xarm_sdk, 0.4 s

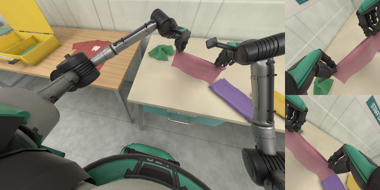R 568 -221 971, 29 -7 -96, 93 -23 29, 0, tips 14 37 125, 23 51 126, 5 53 126, -13 47 121, -27 49 109. L 653 -53 968, 21 -19 -96, -73 62 -28, 0, tips 16 -38 125, 21 -52 126, 5 -53 125, -12 -47 122, -27 -49 109. Base. Head 14 49. Camera 136 19 1266, 53 16 -83, 24 -97 -4
right.set_servo_cartesian([567.5, -220.6, 970.7, 162.9, -0.1, 75.9])
right.set_gripper_position(0)
right.move_thumb(14.3, 37.2, 124.7)
right.move_index(22.6, 51.3, 126.0)
right.move_middle(4.5, 52.8, 126.2)
right.move_ring(-12.6, 46.9, 121.3)
right.move_little(-27.2, 49.3, 109.3)
left.set_servo_cartesian([653.1, -53.1, 967.7, -163.5, -0.4, -130.7])
left.set_gripper_position(0)
left.move_thumb(15.8, -38.4, 124.6)
left.move_index(20.6, -51.9, 125.9)
left.move_middle(4.6, -53.4, 125.4)
left.move_ring(-12.2, -47.1, 121.8)
left.move_little(-27.1, -48.7, 109.3)
base.move(0.0, 0.0, 0.0)
head.move(14.2, 48.6)

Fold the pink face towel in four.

right.set_servo_cartesian([559.2, -274.5, 967.5, 159.5, -0.3, 65.3])
right.move_thumb(20.2, 73.5, 106.3)
right.move_index(18.1, 28.7, 114.8)
right.move_middle(4.8, 41.7, 120.2)
right.move_ring(-12.6, 47.2, 121.6)
right.move_little(-27.1, 50.1, 109.3)
left.set_servo_cartesian([676.5, -127.6, 966.3, -159.6, -0.1, -141.5])
left.move_thumb(20.0, -74.0, 105.7)
left.move_index(18.8, -30.3, 115.3)
left.move_middle(5.0, -43.7, 120.3)
left.move_ring(-12.2, -47.8, 121.8)
left.move_little(-27.5, -49.4, 109.3)
